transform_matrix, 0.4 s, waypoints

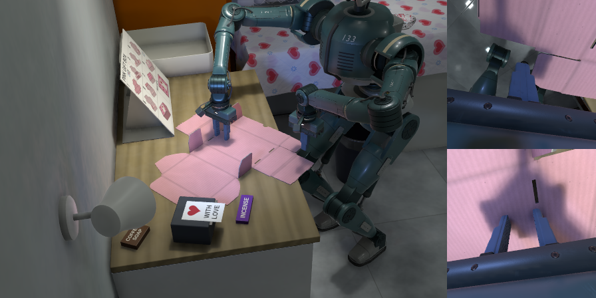R 524 -121 15, 2 0 -100, 32 -95 0, 36. L 331 118 24, -1 -3 -100, 31 -95 3, 0. Base. Camera 1228 1227 1102, -37 -71 -60, -86 51 -7
right matrix: 0.947 0.321 0.015 0.524 0.321 -0.947 0.002 -0.121 0.015 0.003 -1.000 0.015; gripper: 0.036
left matrix: 0.951 0.309 -0.005 0.331 0.309 -0.951 -0.029 0.118 -0.014 0.026 -1.000 0.024; gripper: 0.000
base: 0.000 0.000 0.000

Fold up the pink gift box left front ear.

right matrix: 0.946 0.324 0.004 0.521 0.324 -0.946 -0.006 -0.123 0.002 0.007 -1.000 -0.007
left matrix: 0.951 0.308 -0.008 0.336 0.308 -0.951 -0.021 0.107 -0.014 0.017 -1.000 0.009
